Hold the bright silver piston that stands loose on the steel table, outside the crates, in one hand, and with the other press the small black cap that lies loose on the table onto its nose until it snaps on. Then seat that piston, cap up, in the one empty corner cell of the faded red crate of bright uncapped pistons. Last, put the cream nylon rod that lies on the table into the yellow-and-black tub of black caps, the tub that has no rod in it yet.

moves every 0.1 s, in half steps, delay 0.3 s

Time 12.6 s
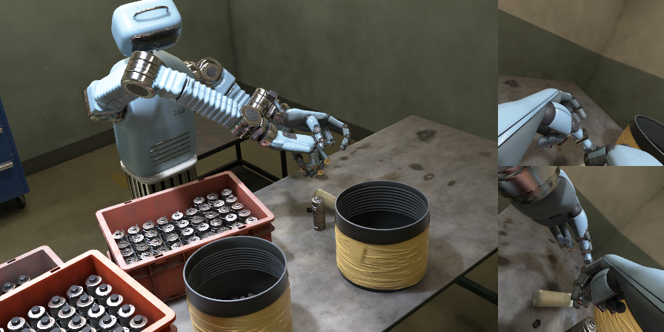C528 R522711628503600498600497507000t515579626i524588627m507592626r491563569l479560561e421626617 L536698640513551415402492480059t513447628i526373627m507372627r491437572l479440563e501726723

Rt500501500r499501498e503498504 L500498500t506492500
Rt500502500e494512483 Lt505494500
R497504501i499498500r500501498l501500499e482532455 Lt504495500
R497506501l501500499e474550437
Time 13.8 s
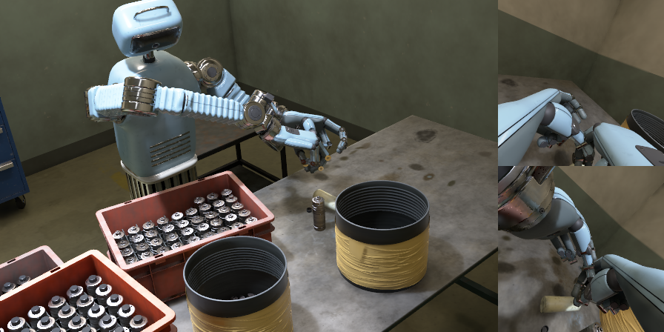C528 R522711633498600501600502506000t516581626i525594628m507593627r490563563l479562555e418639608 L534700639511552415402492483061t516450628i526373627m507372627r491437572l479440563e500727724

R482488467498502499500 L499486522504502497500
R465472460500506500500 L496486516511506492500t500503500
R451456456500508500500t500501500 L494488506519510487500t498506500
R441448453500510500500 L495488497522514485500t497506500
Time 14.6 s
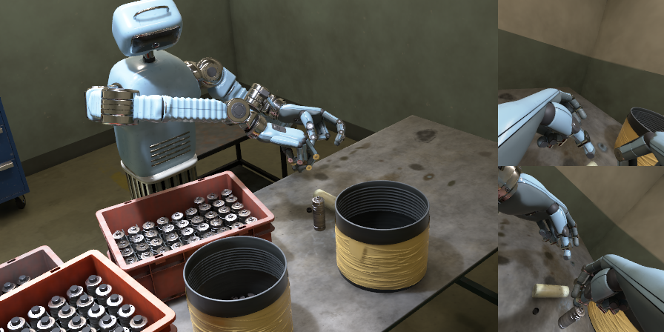C528 R512702621499600500600501501000t516581626i525592627m507593627r491563564l479562556e404639600 L533696643510561421401503489059t517448628i526373627m507372627r491437572l479440563e504723727

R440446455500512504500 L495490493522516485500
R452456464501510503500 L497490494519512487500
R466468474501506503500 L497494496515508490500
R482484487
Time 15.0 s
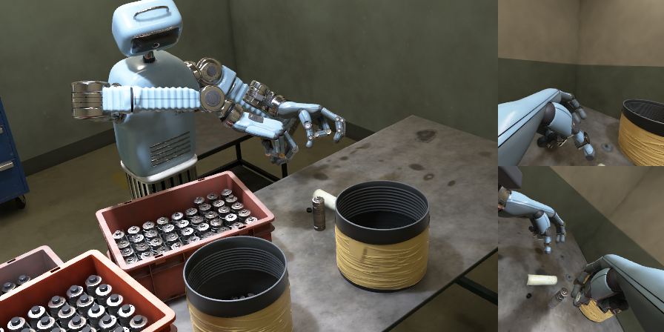C528 R498689611497600500600503492000t516581626i525592627m507593627r491563564l479562556e388632598 L532695642510574433401517504060t516449628i526373627m507372627r491437572l479440563e510716729

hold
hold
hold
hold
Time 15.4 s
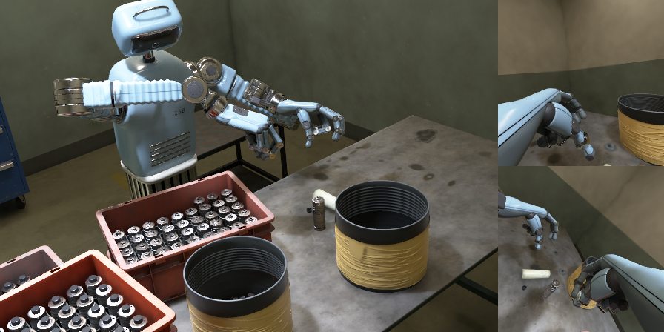C528 R490682605496600501599504487000t516581626i525592627m507593627r491563564l479562556e380629598 L531694641512580441403523512060t516449628i526373627m507372627r491437572l479440563e512712729

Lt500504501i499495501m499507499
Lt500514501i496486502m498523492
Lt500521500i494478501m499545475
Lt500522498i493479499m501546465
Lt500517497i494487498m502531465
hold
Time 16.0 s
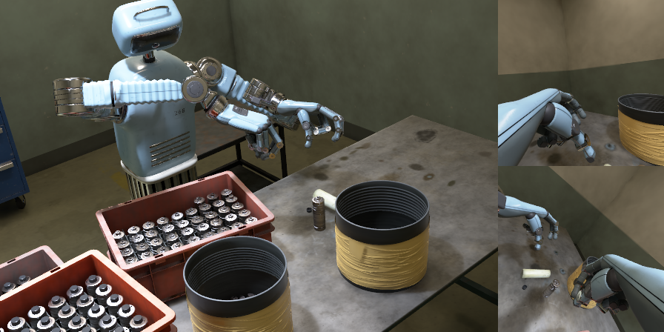C528 R490682605496600501599504487000t516581626i525592627m507593627r491563564l479562556e380629598 L532694641512580441403523512063t516454629i524366629m506382625r491437572l479440563e512712730

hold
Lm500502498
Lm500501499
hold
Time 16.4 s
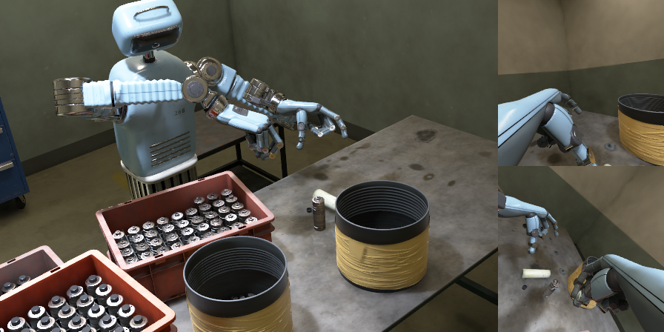C528 R490682605496600501599504487000t516581626i525592627m507593627r491563564l479562556e380629598 L532694641511580441403523512073t516477626i516345628m507429584r491437572l479440563e512712730

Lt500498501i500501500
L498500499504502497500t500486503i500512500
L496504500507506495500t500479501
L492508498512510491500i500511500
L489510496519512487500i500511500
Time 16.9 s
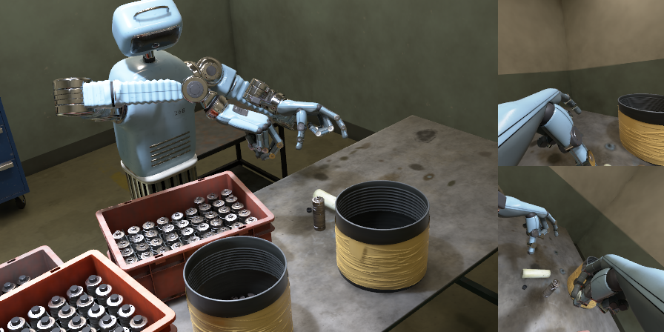C528 R490682605496600501599504487000t516581626i525592627m507593627r491563564l479562556e380629598 L531694641512580441404523512071t516476627i516346628m507431582r491437572l479440563e512712730

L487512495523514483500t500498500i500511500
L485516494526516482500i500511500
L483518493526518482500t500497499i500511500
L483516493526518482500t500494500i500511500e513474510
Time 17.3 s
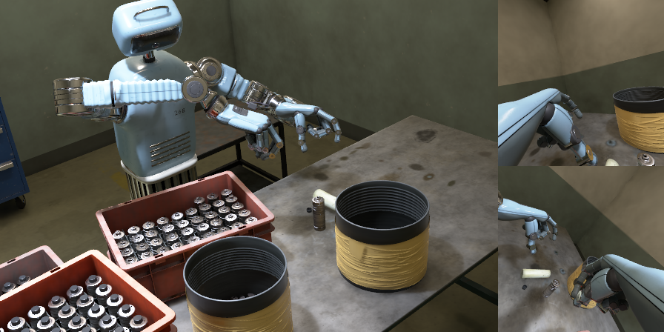C528 R490682605496600501599504487000t516581626i525592627m507593627r491563564l479562556e380629598 L530696641514585450407529523045t516459630i516363628m507431582r491437572l479440563e514710731

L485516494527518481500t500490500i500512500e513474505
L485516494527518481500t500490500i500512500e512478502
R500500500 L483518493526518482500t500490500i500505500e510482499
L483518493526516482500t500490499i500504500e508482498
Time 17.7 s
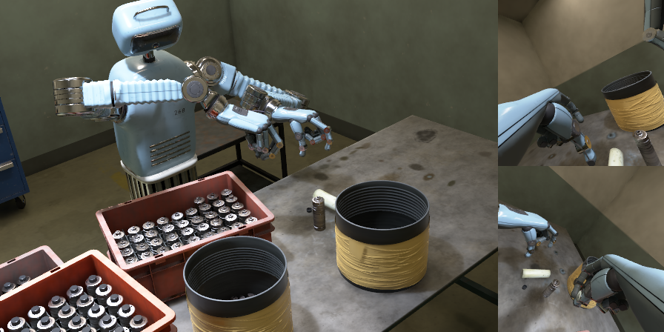C528 R490682605496600501599504487000t516581626i525592627m507593627r491563564l479562556e380629598 L527700640521591465416535541034t516455628i516378628m507431582r491437572l479440563e516706733

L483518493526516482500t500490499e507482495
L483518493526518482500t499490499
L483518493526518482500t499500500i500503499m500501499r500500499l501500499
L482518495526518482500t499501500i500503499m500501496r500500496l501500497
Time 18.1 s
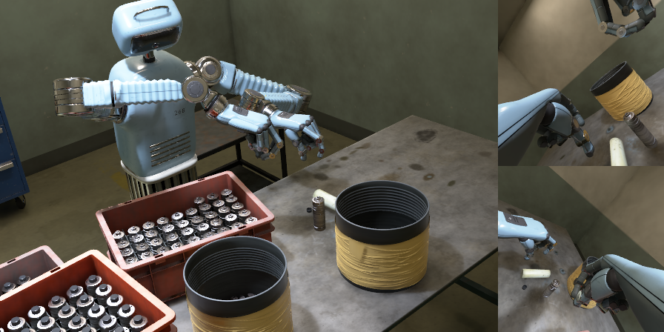C528 R490682605496600501599504487000t516581626i525592627m507593627r491563564l479562556e380629598 L524705639531593481427536559018t517443628i516386628m507430582r491437572l479440563e518701732

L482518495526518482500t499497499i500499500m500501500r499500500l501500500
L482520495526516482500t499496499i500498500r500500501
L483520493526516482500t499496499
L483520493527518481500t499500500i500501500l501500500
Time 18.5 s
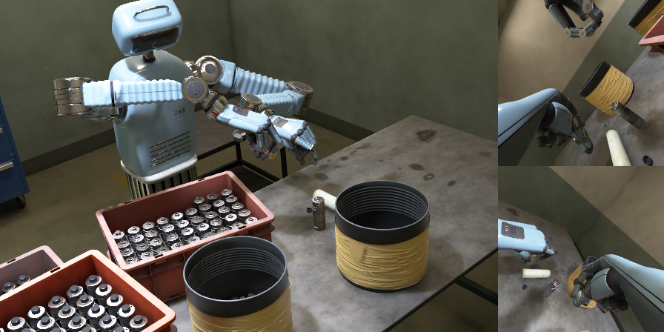C528 R490682605496600501599504487000t516581626i525592627m507593627r491563564l479562556e380629598 L521709638542590495441532575014t517440628i516390627m507430581r491437570l480440562e520698731

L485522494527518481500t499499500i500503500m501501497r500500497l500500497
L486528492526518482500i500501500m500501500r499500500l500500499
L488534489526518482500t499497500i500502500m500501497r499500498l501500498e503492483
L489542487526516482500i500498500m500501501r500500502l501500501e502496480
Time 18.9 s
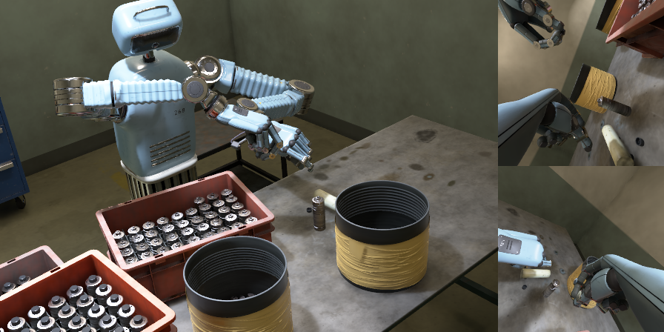C528 R490682605496600501599504487000t516581626i525592627m507593627r491563564l479562556e380629598 L518713637556583507456523587012t517437627i516388627m507430581r491437571l480440563e521696728

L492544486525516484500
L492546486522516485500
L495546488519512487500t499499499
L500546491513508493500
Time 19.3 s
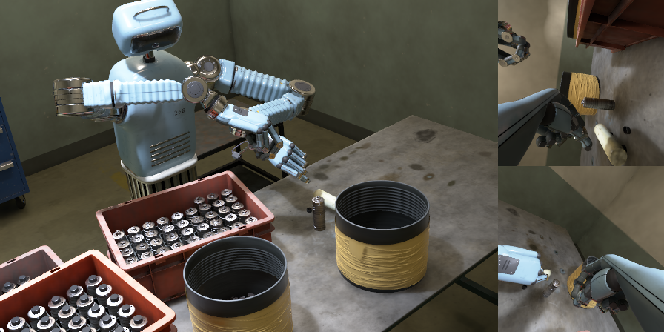C528 R490682605496600501599504487000t516581626i525592627m507593627r491563564l479562556e380629598 L516721635568572514470509595009t517435627i516389627m507431581r491437571l479440562e521695724

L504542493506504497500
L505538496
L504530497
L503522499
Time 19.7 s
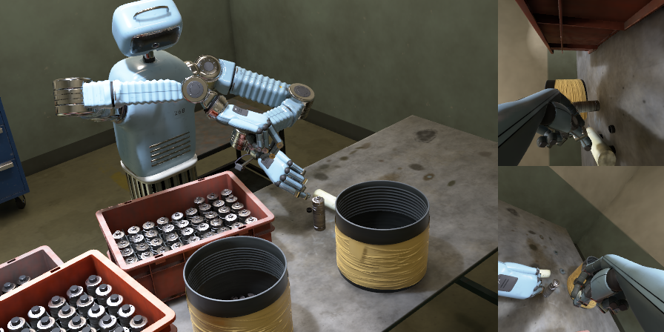C528 R490682605496600501599504487000t516581626i525592627m507593627r491563564l479562556e380629598 L516731633574564518478499598010t517435627i516388627m507431581r491437572l479440562e520697721

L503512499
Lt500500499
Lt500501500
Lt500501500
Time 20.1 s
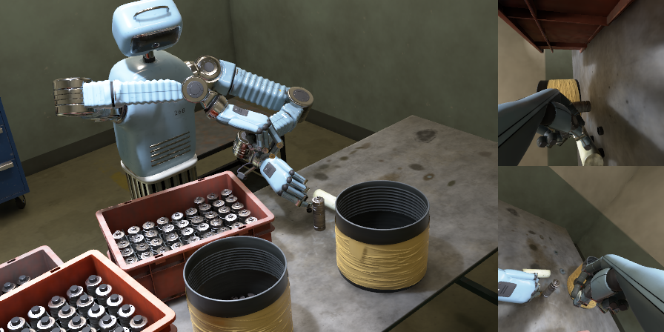C528 R490682605496600501599504487000t516581626i525592627m507593627r491563564l479562556e380629598 L517737632575564518478499598009t517434627i516388627m507431582r491437572l479440562e519701722

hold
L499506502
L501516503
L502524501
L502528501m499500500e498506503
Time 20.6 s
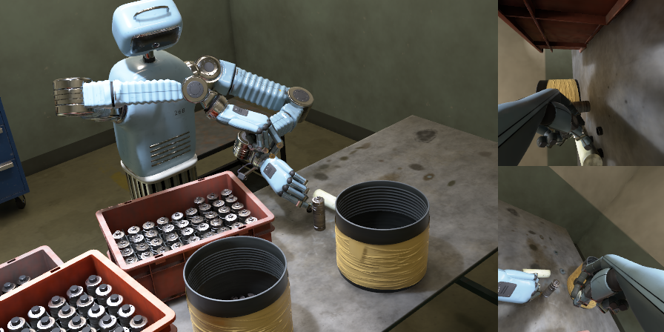C528 R490682605496600501599504487000t516581626i525592627m507593627r491563564l479562556e380629598 L517737632575564517478499598009t517435627i516388627m507431582r491437572l479440562e519701722

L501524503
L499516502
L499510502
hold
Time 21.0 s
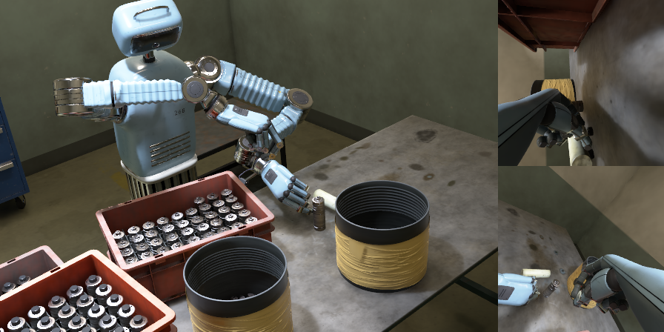C528 R490682605496600501599504487000t516581626i525592627m507593627r491563564l479562556e380629598 L517743632575564518478499598009t517435627i516387627m506431582r491437572l479440562e518703723

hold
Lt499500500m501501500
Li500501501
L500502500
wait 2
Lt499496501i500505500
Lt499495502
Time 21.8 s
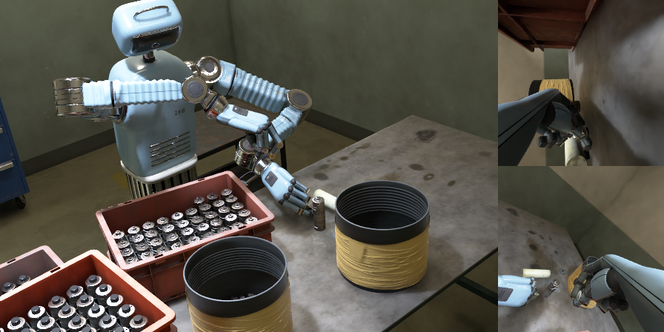C528 R490682605496600501599504487000t516581626i525592627m507593627r491563564l479562556e380629598 L517744632575564517478499598009t517435627i516388628m506431582r491437572l479440562e517703723

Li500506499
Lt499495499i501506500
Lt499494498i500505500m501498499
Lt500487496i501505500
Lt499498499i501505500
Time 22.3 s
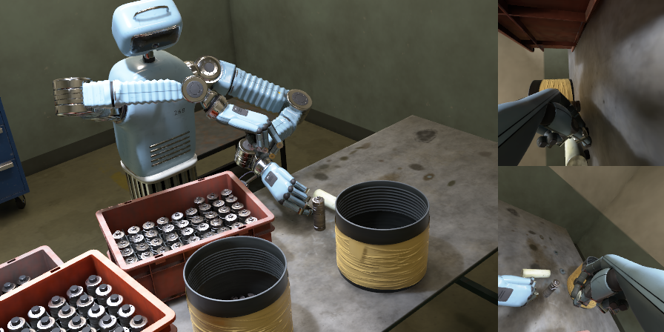C528 R490682605496600501599504487000t516581626i525592627m507593627r491563564l479562556e380629598 L517744632575564517478499598000t517429628i516393627m506433582r491437572l479440562e517703723

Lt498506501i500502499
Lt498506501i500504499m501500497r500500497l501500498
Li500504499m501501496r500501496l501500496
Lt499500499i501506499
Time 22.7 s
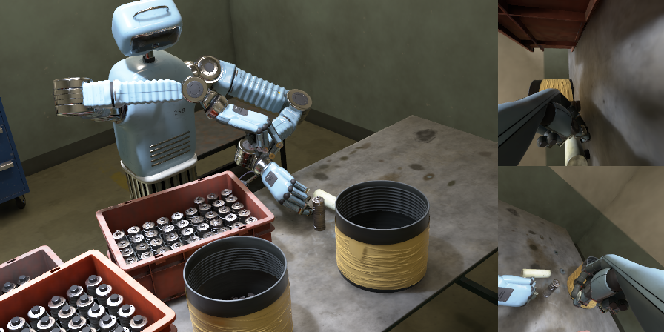C528 R490682605496600501599504487000t516581626i525592627m507593627r491563564l479562556e380629598 L517744632575564517478499598000t518422626i517394628m507433582r491437572l479440562e517703723

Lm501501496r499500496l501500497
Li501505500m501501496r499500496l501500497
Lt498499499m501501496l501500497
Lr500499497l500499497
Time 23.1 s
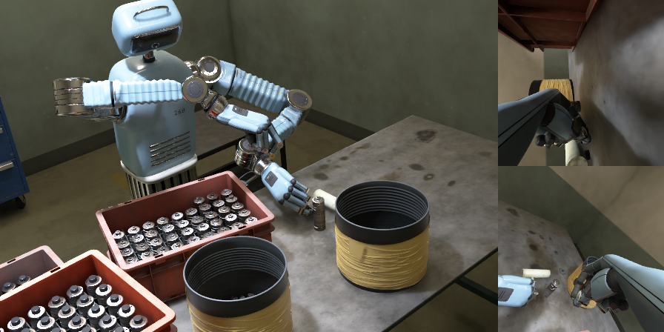C528 R490682605496600501599504487000t516581626i525592627m507593627r491563564l479562556e380629598 L517744632575564517478499598000t518425627i517396627m507434581r491438568l480440559e517703723

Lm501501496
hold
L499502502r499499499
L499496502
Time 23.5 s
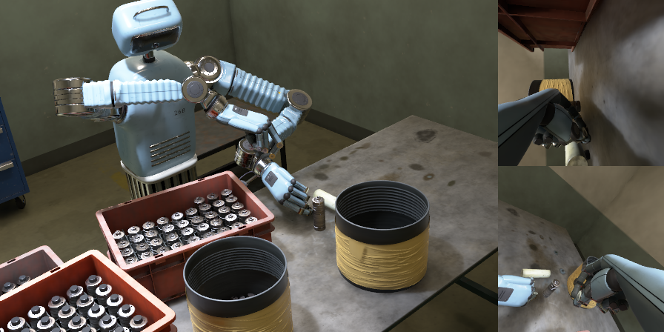C528 R490682605496600501599504487000t516581626i525592627m507593627r491563564l479562556e380629598 L517744632575564517478499598000t518426626i517397628m506436581r491438563l479438555e517703723

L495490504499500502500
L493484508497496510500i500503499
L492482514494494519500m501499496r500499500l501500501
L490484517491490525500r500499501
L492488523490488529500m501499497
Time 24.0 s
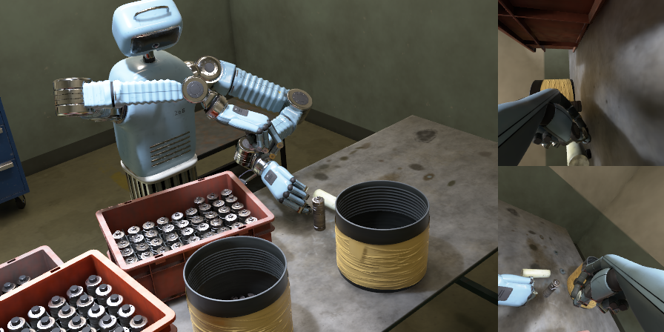C528 R490682605496600501599504487000t516581626i525592627m507593627r491563564l479562556e380630598 L517743633574565517478499598000t518426626i517397628m506436581r490437563l479438555e518703723

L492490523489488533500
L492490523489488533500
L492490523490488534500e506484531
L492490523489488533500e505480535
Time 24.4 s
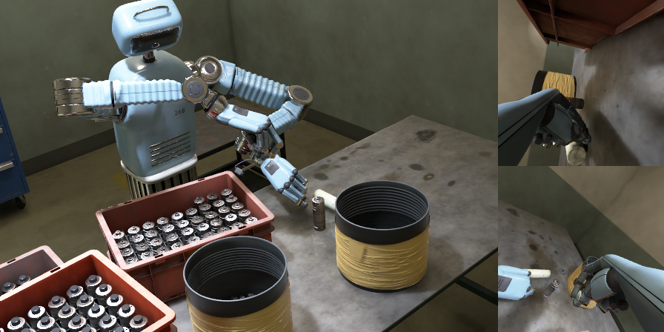C528 R490682605496600501599504487000t516581626i525592627m507593627r491563564l479562556e380629598 L514740637558580517471501596000t518426626i517397627m506436581r491437564l479438556e518702728

L495494520487490532500
L497498517487492532500
L499500513487492532500
L500502512484494532500
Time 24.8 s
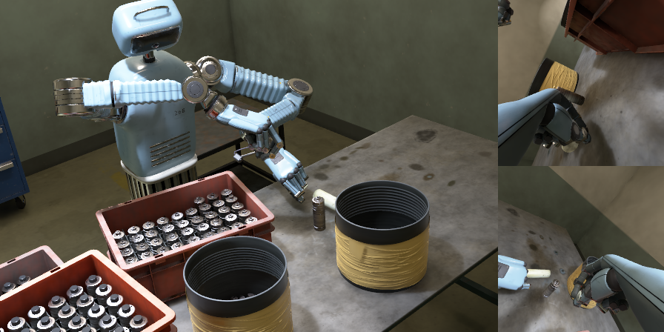C528 R490682605496600501599504487000t516581626i525592627m507593627r491563564l479562556e380630598 L511739642534593513462501592000t518426626i517397627m506436581r491437564l479438556e519698736

L502502513482494531500
L502502513482494531500
L500504512482496531500
L500504512482496531500
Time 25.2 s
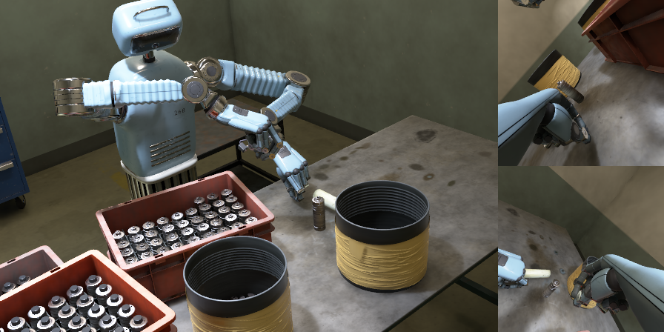C528 R490682605496600501599504487000t516581626i525592627m507593627r491563564l479562556e380629598 L510740644510599504457501590000t518426626i517397627m506436581r491437564l479438556e519695746

L502504513484494532500
L502504513484494532500
L502506513483494530500
L500506512483494530500
